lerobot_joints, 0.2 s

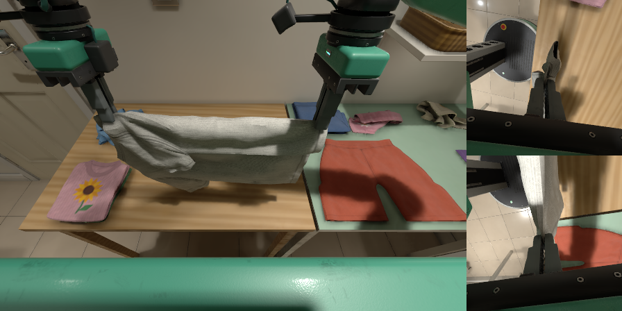R joints 109 43 -77 123 127 -104 -1, 376 -153 364, -17 1 -99, 98 -4 -17, 3. L joints 132 53 -104 122 -50 98 157, 395 224 364, -16 0 -99, 99 -2 -16, 4. Torso joints 569. Base. Head 0 53. Camera 129 0 591, 60 0 -80, 0 -100 0
{"right_j1.pos": 109.5, "right_j2.pos": 43.1, "right_j3.pos": -76.9, "right_j4.pos": 122.7, "right_j5.pos": 127.0, "right_j6.pos": -103.9, "right_j7.pos": -0.9, "right_grip.pos": 3, "left_j1.pos": 131.6, "left_j2.pos": 52.6, "left_j3.pos": -104.2, "left_j4.pos": 122.0, "left_j5.pos": -50.4, "left_j6.pos": 97.5, "left_j7.pos": 156.6, "left_grip.pos": 3, "t1.pos": 568.8, "forward.pos": 0.0, "left.pos": 0.0, "turn_left.pos": 0.0, "pan.pos": -0.1, "tilt.pos": 52.8}

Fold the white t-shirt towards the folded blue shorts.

{"right_j1.pos": 108.9, "right_j2.pos": 43.2, "right_j3.pos": -76.6, "right_j4.pos": 123.1, "right_j5.pos": 127.6, "right_j6.pos": -103.8, "right_j7.pos": -1.9, "right_grip.pos": 0, "left_j1.pos": 132.3, "left_j2.pos": 53.4, "left_j3.pos": -104.1, "left_j4.pos": 124.1, "left_j5.pos": -48.9, "left_j6.pos": 97.5, "left_j7.pos": 159.4, "left_grip.pos": 0, "t1.pos": 570.3, "forward.pos": -0.2, "left.pos": 0.1, "turn_left.pos": 0.0, "pan.pos": -0.2, "tilt.pos": 52.8}
